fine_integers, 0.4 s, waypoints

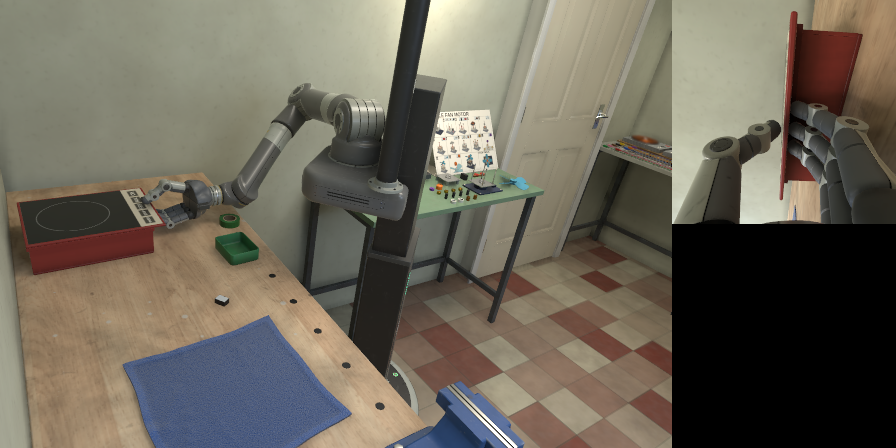R 575 222 963, 65 76 0, 0 0 -100, 10, tips 0 -17 175, 30 16 178, 0 16 178, -30 16 178. Base. Camera -201 1317 1615, 19 -87 -46, -96 -27 12
57529,22231,96297,-15022,5581,-5600,953,0,-1655,17472,3034,1634,17801,0,1629,17795,-3034,1623,17796,0,0,0

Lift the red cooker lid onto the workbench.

57582,22293,96310,-15012,5576,-5601,0,0,1381,15824,3034,-152,17076,0,-158,17069,-3034,-166,17069,1,0,7
